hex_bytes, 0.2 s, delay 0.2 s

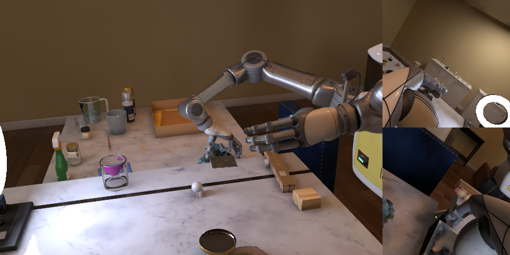R 88 682 1361, 0 100 0, 100 0 5, 104, tips 9 -10 133, 26 112 135, 7 112 136, -11 43 71. L 141 318 755, -79 30 54, 59 10 80, 104, tips 9 10 133, 25 -112 135, 6 -113 135, -11 -113 131. Camera 1619, -2 38 93, 100 5 0

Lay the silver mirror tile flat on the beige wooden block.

8088028558008008010008008008008008008008008008008008008007FE7FA8047FF800800000800800800800800800800800800800800800
